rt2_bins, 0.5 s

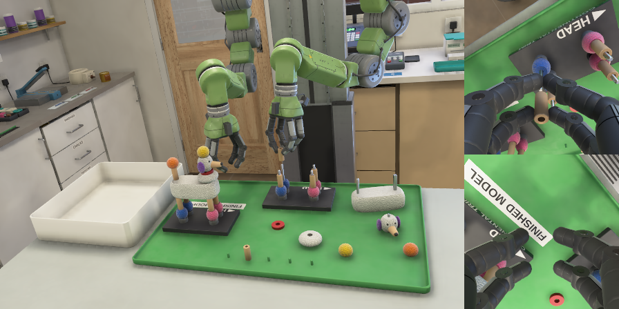R 412 -170 131, 0 0 -100, -71 71 0, 22, tips 19 -19 146, 18 19 147, -18 19 146, -18 -19 146. L 359 -13 154, 15 -9 -98, 52 86 0, 0, tips 18 7 146, 18 -6 146, -18 -13 146, -18 14 146. Base. Camera 1462 265 647, -85 -34 -40, -31 94 -15

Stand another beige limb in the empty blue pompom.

0 128 128 128 128 128 128 211 128 128 128 128 128 128 128 128 128 128 128 128 128 127 119 128 128 128 255 128 128 128 128 128 128 128 128 128 128 128 128 128 128 128
